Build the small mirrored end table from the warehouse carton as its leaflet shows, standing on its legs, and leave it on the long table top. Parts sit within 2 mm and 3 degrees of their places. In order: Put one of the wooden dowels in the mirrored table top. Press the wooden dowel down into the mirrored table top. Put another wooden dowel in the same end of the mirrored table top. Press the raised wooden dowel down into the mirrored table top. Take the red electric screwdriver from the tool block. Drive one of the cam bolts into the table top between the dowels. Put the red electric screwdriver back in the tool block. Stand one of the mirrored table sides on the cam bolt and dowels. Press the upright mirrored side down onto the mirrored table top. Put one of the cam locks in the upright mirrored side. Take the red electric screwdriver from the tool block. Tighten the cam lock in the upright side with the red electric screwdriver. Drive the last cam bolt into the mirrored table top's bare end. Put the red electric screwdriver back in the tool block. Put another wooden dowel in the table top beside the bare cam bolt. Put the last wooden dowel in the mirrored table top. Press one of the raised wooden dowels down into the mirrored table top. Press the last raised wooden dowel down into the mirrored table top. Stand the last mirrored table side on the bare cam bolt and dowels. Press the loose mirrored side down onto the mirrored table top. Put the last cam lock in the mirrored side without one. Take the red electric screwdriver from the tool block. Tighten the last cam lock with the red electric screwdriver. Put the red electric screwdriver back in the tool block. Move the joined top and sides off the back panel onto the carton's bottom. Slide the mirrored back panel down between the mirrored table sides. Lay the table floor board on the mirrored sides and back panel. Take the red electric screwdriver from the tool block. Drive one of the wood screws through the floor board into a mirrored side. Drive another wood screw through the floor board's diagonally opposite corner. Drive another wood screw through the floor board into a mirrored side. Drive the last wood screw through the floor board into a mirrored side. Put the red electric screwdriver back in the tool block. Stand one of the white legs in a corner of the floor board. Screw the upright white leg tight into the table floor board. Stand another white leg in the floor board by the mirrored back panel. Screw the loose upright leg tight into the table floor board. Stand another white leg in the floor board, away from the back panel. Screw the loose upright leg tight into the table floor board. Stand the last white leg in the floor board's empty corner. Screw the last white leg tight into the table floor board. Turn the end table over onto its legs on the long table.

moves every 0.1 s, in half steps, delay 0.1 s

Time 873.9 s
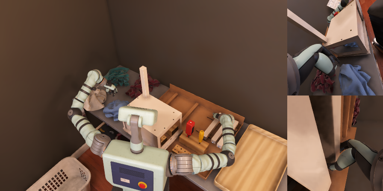C543 R610833529547573550424505565039t513514604i518565605m504566605e590798423 L417771543500600500400500505000t518463568i515460604m505463562e361761491

Ri500501500m500495500
Rt500503500i500501500m500495500
Rt500499500i500500501m500501500
R499496497t500504500i500496500m500499500
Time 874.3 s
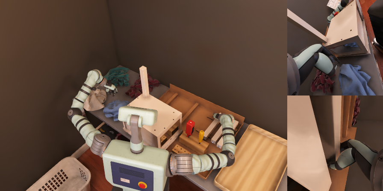C543 R609833529547573550424505565033t513517604i518563605m504561605e590798423 L417771543500600500400500505000t518463568i515460604m505463562e361761491

Rt500509499i500493499m500498499
Rt500512498i500492498m500496499
hold
Rt501512498i500491499m500494499
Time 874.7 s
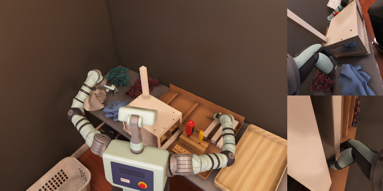C543 R610833529547573550424505565030t513518604i518561605m504561605e590798423 L417771543500600500400500505000t518463568i515460604m505463562e361761491

hold
hold
Ri499492498
R499492497
R497486496
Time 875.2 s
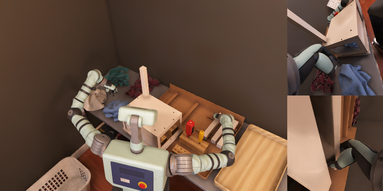C543 R609833529547573550424505565030t513518605i518560606m503560605e590798423 L417771543500600500400500505000t518463568i515460604m505463562e361761491

R497476496
R496466494
R493454492499500502500
R491444487497500501500
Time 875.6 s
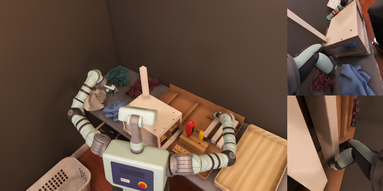C543 R609828529547573550424505565030t513518605i517560605m503560605e591796422 L417771543500600500400500505000t518463568i515460604m505463562e361761491

R487434482496500504500
R481426479492500507500
R478422476488498512500
R477424471482498518500
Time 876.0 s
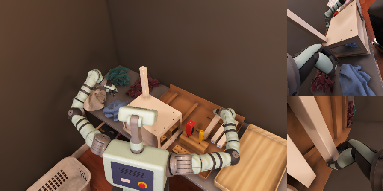C543 R606815525545576547424505565030t514518605i517560605m503560605e595788419 L418771543500600500400500505000t518463568i515460604m505463562e361761491

R473426469479502521500t499513497m500496499
R472428466478506522500
R469430464476514526500
R466436461477526529500
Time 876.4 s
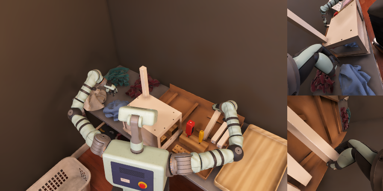C543 R600799517533589532426504567029t513518605i517560605m503560605e598774419 L417771543500600500400500505000t518463568i515460604m505463562e361761491

R465440458477534529500
R462446455479538530500
R460452454481540533500
R458458450483540534500
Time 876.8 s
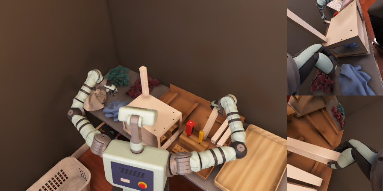C543 R592788509521597512442502581030t511518605i517560605m503560605e599766416 L417771543500600500400500505000t518463568i515460604m505463562e361761491

R460464449485538535500
R461472452488536534500t504513497
R466474456492530530500
R473470464495524524500
